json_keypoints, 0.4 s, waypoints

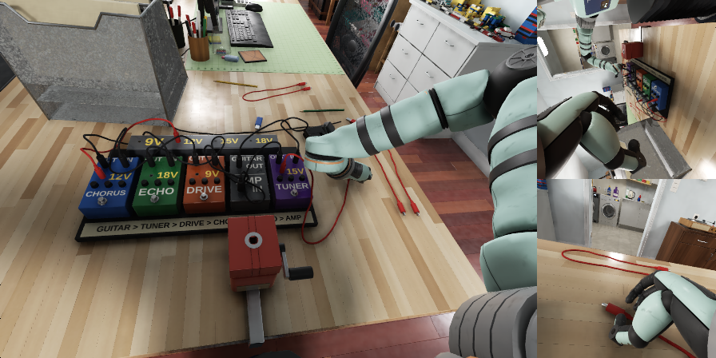R 468 -445 13, 41 -33 -85, -62 -78 0, 11, tips 14 23 90, 14 56 91, 6 37 62. L 498 426 300, 73 -23 -64, 29 96 -1, 20, tips 13 -17 91, 14 -62 92, 5 -37 62. Base. Head -24 38. Camera 190 -35 482, 55 -33 -77, -40 -91 10
{"right": {"points": [419.4, -406.1, 115.0, 478.2, -432.9, 12.6, 458.6, -457.4, 12.6], "thumb": [14.3, 22.6, 90.4], "index": [14.4, 56.2, 91.1], "middle": [5.5, 36.9, 62.5]}, "left": {"points": [410.2, 453.1, 377.4, 503.6, 444.5, 300.1, 491.9, 406.5, 300.3], "thumb": [13.4, -16.7, 90.8], "index": [13.7, -61.6, 91.6], "middle": [5.2, -36.7, 62.4]}, "base": [0.0, 0.0, 0.000], "head": [-0.426, 0.668]}

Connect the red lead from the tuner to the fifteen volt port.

{"right": {"points": [422.1, -409.2, 98.7, 481.0, -435.4, -3.8, 461.1, -460.5, -3.8], "thumb": [14.3, 21.9, 90.3], "index": [14.0, 56.6, 91.1], "middle": [5.5, 36.8, 62.0]}, "left": {"points": [410.0, 453.0, 377.5, 503.5, 444.3, 300.2, 491.8, 406.6, 300.4], "thumb": [13.2, -16.6, 90.8], "middle": [5.2, -36.7, 62.5]}, "base": [0.0, 0.1, 0.000]}
